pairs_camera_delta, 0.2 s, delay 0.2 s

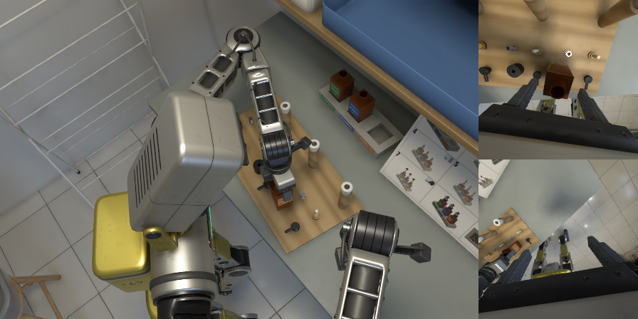R 221 206 817, 13 46 88, 12 87 -48, 110. L 111 65 1180, 13 46 88, 35 81 -48, 79. Base. Camera 2049, -13 -47 -88

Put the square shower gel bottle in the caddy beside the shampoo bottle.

R: position x=+0 y=+0 z=+0 | L: position x=+7 y=+23 z=+44 rotation rx=+0.0 ry=+0.2 rz=+0.3
